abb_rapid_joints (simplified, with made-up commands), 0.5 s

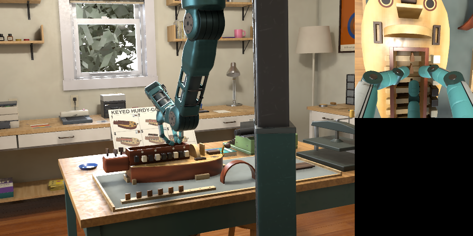R joints 55 22 94 -34 -84 -159, 272 -448 158, -29 -5 -96, -4 100 -4, 18, tips 0 -17 152, 16 9 153, -15 9 152. Torso joints 727. Base. Camera -16 1230 503, 16 -98 -14, -99 -16 -3
MoveAbsJ [54.8,22.5,93.9,-33.9,-84.1,-158.8], v10, fine, tool0;
g_MoveTo 18.4;
Set_thumb [0.0,-17.4,152.4];
Set_index [15.6,9.0,152.8];
Set_middle [-14.8,8.5,152.2];
Set_torso [727.2];
Set_base [0.0,0.0,0.0];

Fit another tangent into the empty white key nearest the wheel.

MoveAbsJ [52.3,14.0,108.0,-33.1,-90.4,-159.6], v150, fine, tool0;
g_MoveTo 20.9;
Set_thumb [0.0,-19.2,152.4];
Set_index [15.3,8.7,152.7];
Set_middle [-16.4,9.3,151.9];
